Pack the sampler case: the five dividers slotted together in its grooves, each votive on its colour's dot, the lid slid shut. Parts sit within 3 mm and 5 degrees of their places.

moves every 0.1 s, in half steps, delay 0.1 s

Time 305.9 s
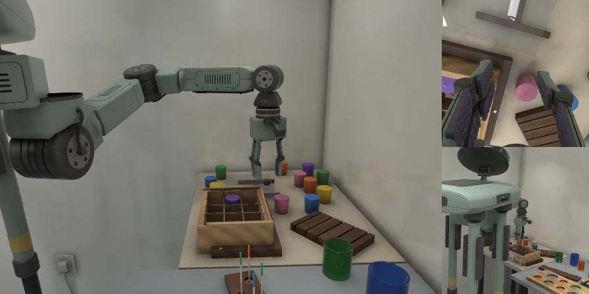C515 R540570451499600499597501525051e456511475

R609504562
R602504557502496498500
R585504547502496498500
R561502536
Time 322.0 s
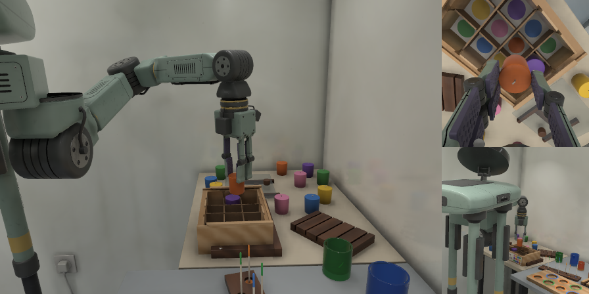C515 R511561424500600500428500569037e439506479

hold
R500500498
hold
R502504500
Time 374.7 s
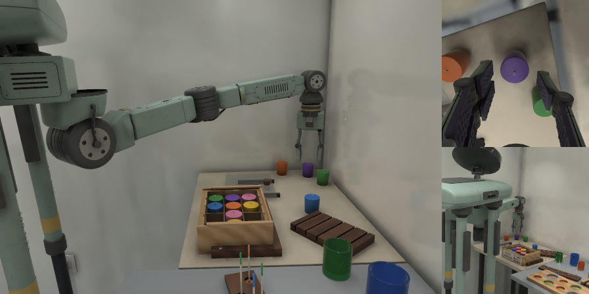C515 R578578501500600500595500469051e491526479

R500526502500500500481
R502514500
hold
hold
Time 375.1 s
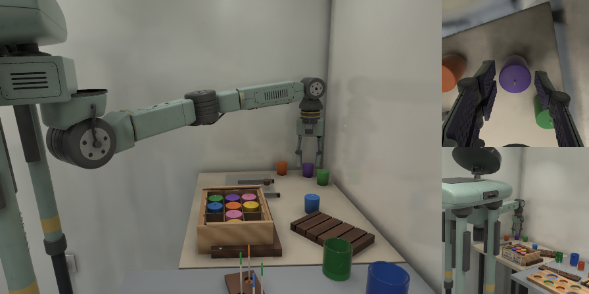C515 R578581501500600500595500469039e491528479

hold
R500500500
R500500500500500500493
R498500500500500500504
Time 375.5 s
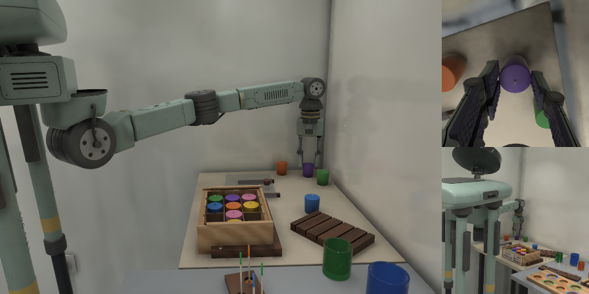C515 R578581501500600500595500469037e491528479

hold
R500500500
hold
hold
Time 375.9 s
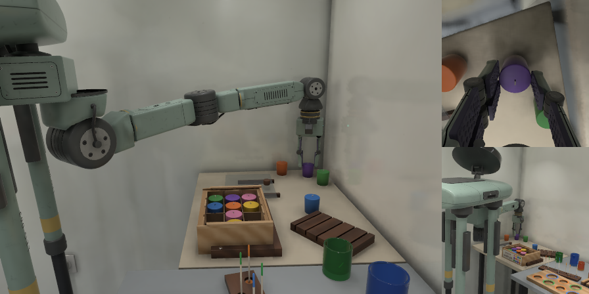C515 R578581501500600500595500469037e490528479

hold
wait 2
R500474500
R500444500
R500420498
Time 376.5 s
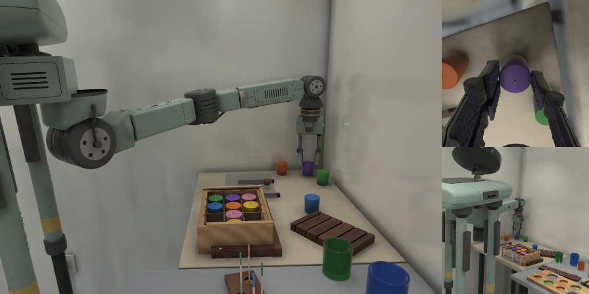C515 R578573501500600500595500469037e491525478

R497416496
R492436485500504500500
R486460470500512500500
R472482441500522500500
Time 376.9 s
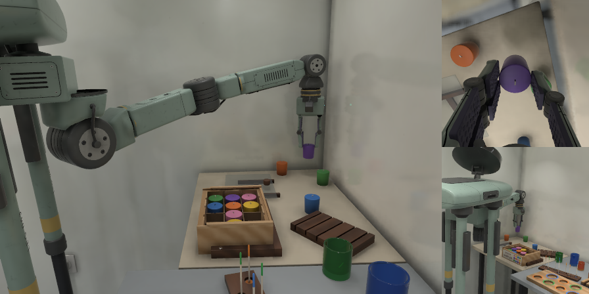C515 R576561496500600501593500463037e490518478

R460492414498532500500
R450498398498540502500
R443500389498544502500
R439500391498544500500e453490528
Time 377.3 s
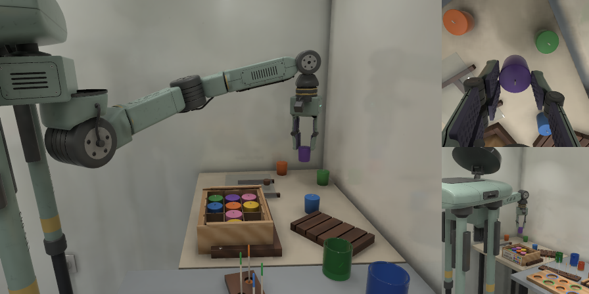C515 R566560477501600501581500441037e478518488

R435500394498544502500e456478520
R429498394498546502500
R423500393498546502500
R420498400496546503500
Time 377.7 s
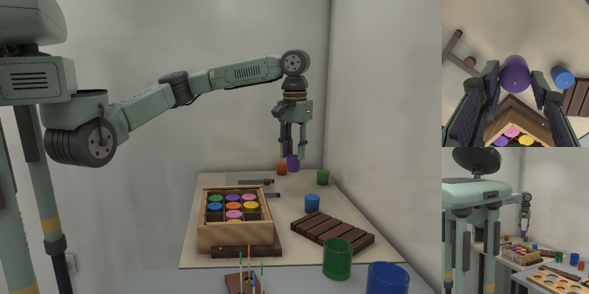C515 R551560455501600501557500418037e470515492

R417500406496546503500
R413498407498546502500
R412498413498544502500
R408498415498546502500
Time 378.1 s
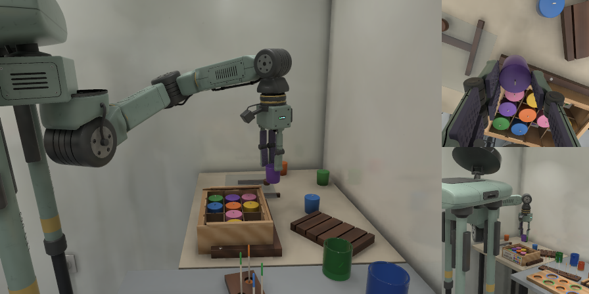C515 R532560436501600501528500404037e465515494

R403500420498546502500
R399500423498544502500
R397498427498544502500
R409498437498538502500
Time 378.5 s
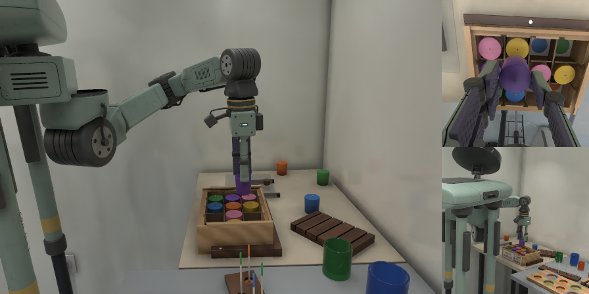C515 R511560420501600500495501400037e463516495

R423500450498532502500
R449508464498522502500
R471514478498514502500
R489510489
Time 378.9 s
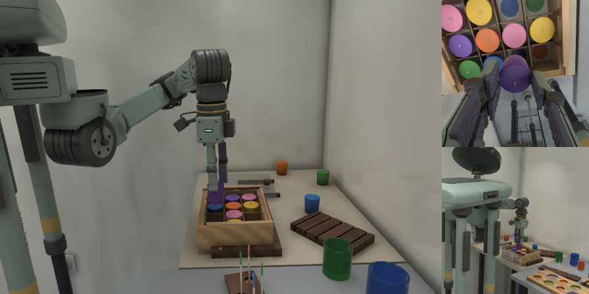C515 R499562412500600500478500403037e465517495

hold
hold
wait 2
R502518500
R502536500
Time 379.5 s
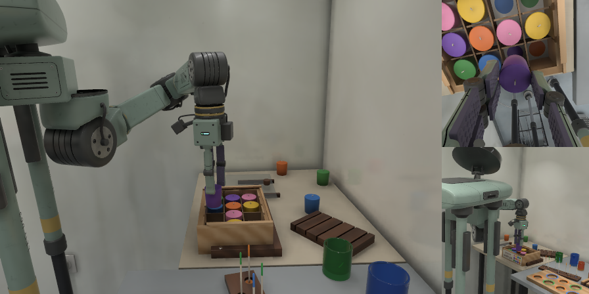C515 R499562412500600500478500403037e465518495

R502544500
R500542500e500512500
R500538500
R500536500
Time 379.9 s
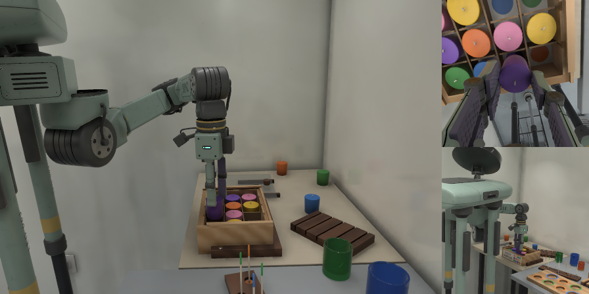C515 R499571412500600500478500403037e465521495

R500530500
R500522500
R500512500
R500504500
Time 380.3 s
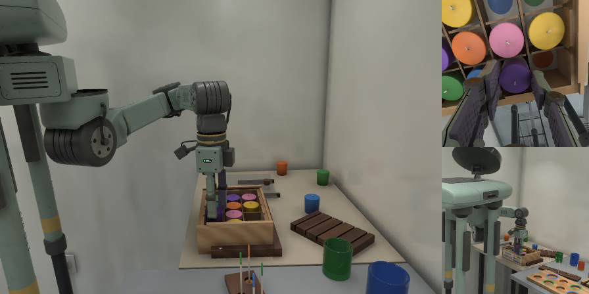C515 R499577412500600500478500403037e465524496

hold
hold
R500500500500500500510
R500500500500500500507
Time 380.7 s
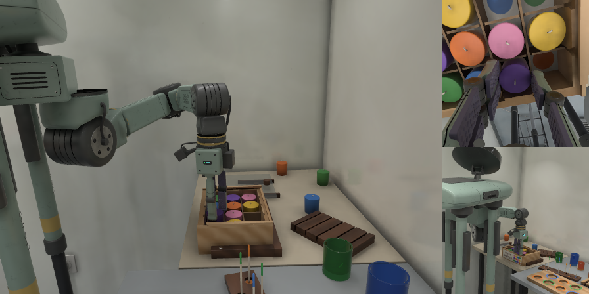C515 R499577412500600500478500403037e465524496

hold
hold
R500488500
R500468500
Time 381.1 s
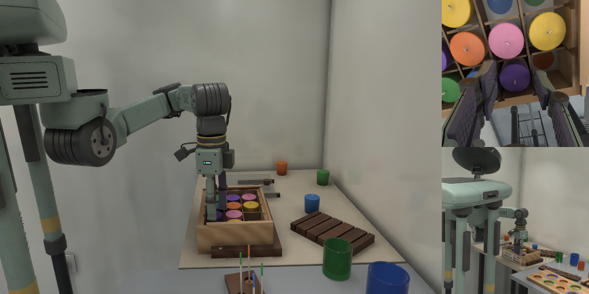C515 R499576412500600500478500403044e465523496

R508458503500498500507
R521464509500496500500
R545478518500492500500
R570492527500486500500
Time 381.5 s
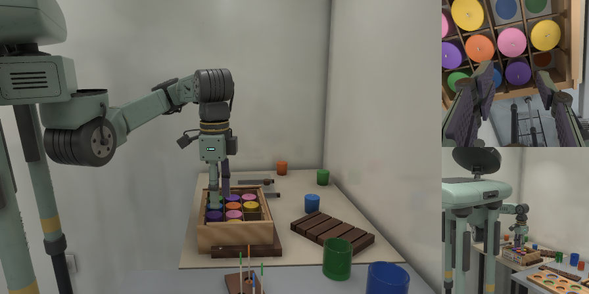C515 R506569415500600500482500402051e465520495

R593502534500482500500
R604504541502480500500
R613504544502478500500
R615504545502476498500
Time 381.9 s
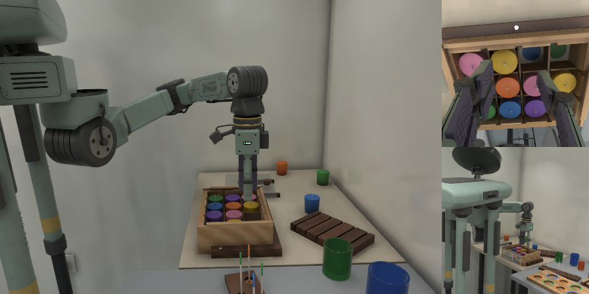C515 R528569423499600500497500400051e471521492

R613504544500476498500
R615502545500476498500
R610502542502478498500
R600502537502480498500
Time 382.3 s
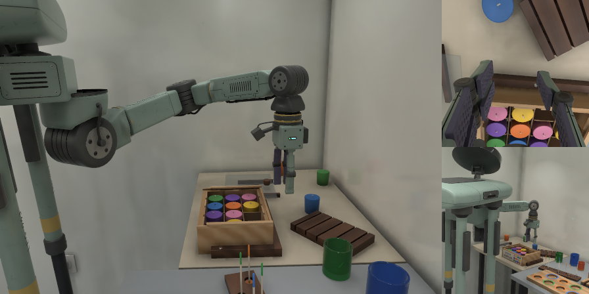C515 R549570430499600499512500401051e480521487

R581502530502484498500
R555502523502490498500
R534502512502494498500
R515500504
